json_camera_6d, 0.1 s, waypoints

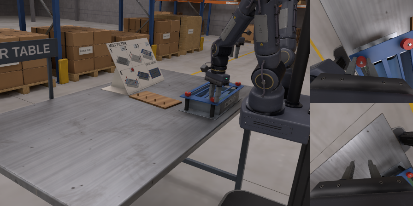R 496 -297 1833, -5 94 33, 39 32 -86, 39. L 266 -21 1313, -8 94 33, -50 -32 81, 27. Base. Camera 491, 5 -94 -33
{"right": {"position": [0.496, -0.297, 1.833], "rotation": [0.918, -0.090, 0.385, 0.393, 0.321, -0.862], "gripper": 0.039}, "left": {"position": [0.266, -0.021, 1.313], "rotation": [-0.864, 0.100, -0.493, -0.497, -0.322, 0.806], "gripper": 0.027}, "base": [0.000, 0.000, 0.000]}

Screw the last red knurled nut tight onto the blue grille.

{"right": {"position": [0.496, -0.297, 1.833], "rotation": [0.915, -0.090, 0.393, 0.400, 0.319, -0.859], "gripper": 0.039}, "left": {"position": [0.266, -0.021, 1.313], "rotation": [-0.951, 0.027, -0.309, -0.300, -0.333, 0.894], "gripper": 0.021}, "base": [0.000, 0.000, 0.000]}
